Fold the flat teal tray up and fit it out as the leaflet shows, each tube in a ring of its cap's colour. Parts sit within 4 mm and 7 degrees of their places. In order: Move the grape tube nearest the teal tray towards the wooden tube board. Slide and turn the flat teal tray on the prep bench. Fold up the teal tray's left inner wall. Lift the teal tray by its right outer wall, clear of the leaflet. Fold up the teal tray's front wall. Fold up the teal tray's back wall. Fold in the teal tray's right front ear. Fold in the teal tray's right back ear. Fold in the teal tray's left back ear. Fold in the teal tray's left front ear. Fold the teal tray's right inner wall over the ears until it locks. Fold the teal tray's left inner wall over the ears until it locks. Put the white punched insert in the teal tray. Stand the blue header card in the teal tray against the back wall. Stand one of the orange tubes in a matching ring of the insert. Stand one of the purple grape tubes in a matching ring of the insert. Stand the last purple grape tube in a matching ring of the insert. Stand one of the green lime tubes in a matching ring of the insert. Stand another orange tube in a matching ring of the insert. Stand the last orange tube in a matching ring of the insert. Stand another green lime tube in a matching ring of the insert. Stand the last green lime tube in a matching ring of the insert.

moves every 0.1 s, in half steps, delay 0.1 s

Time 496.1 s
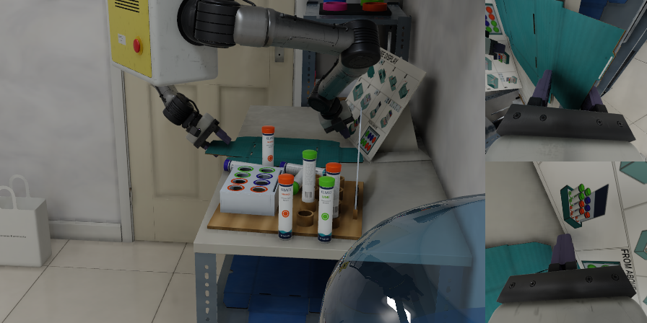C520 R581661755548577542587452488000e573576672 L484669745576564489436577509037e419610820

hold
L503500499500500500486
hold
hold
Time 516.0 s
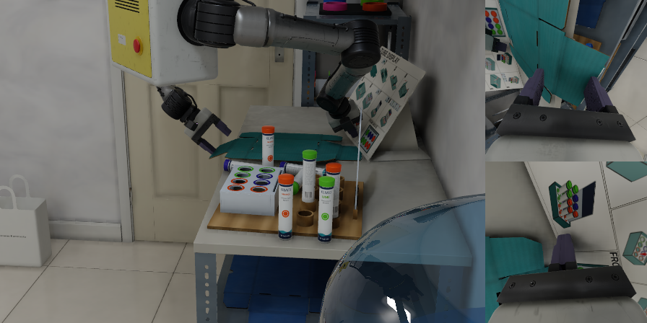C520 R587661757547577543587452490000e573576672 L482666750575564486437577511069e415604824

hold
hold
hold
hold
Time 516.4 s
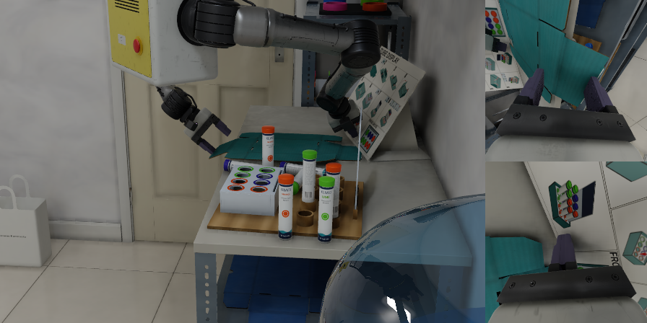C520 R587661757547577543587452490000e573576673 L482666750575564486437577511069e415604824

hold
hold
hold
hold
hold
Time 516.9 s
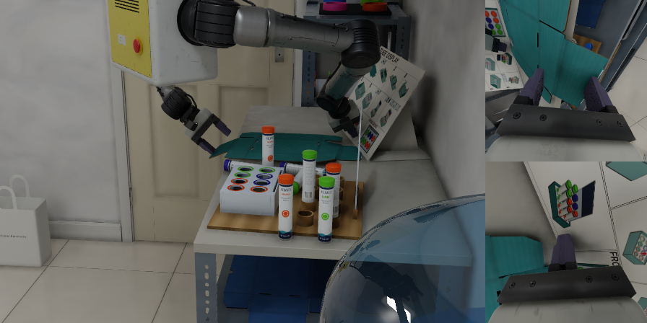C520 R587661757547577543587452490000e573576673 L482666750575564486437577511069e415604824

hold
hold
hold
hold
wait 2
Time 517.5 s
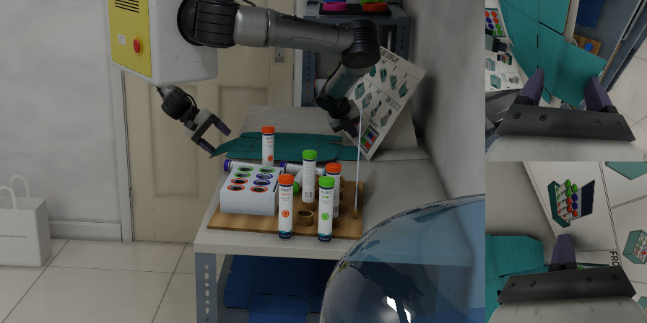C520 R587661757547577543587452490000e573576672 L483666750575564486437577511069e415604824

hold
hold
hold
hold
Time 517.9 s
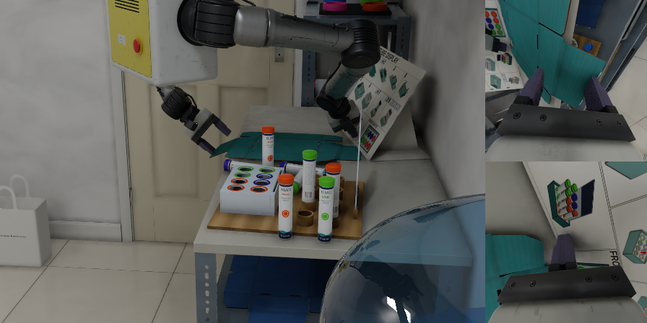C520 R587661757547577543587452490000e573576672 L482666750575564486437577511069e415604824

L508504510501502503496
L516510519502506504491
L521510527502508504500
L522510525501506506482
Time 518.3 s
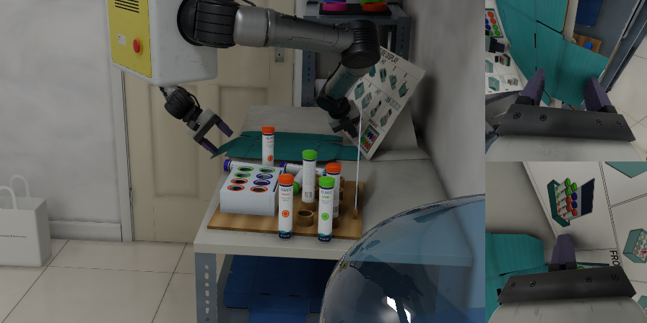C520 R587661757547577543587452490000e573576672 L485668753573566484435575514060e416601825

L518504516504504517500e539478513
L514498504506502528486e560478514
L512496500508500533500e568478512
L508496498508500536490
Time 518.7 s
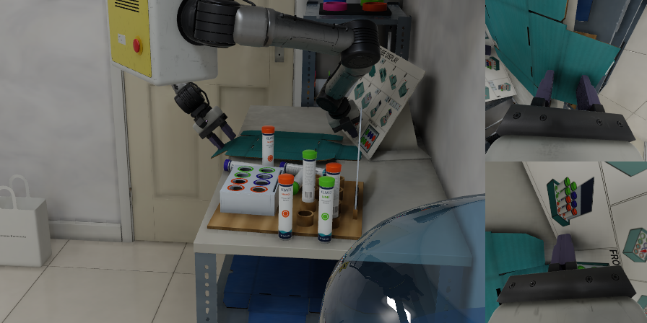C520 R587661757547577543587452490000e573576673 L488668755560578485424562518038e426597828

L507496497508500536500
L508496498508500536494
L507496497508500536500
L507496497508500536496
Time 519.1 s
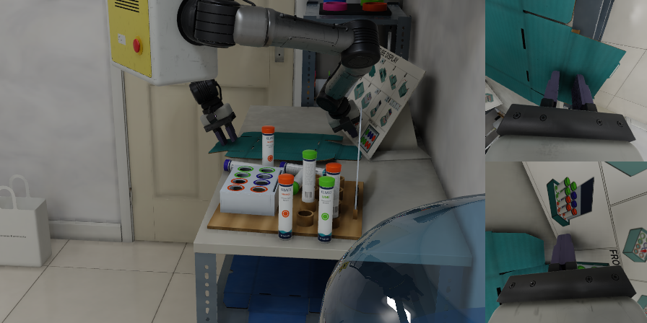C520 R587661757547577543587452490000e573576673 L489667755538592491410539521024e442592828

L504498498507502535500
L501498498508502533497
L501498498509500534500
L503500499508500536500
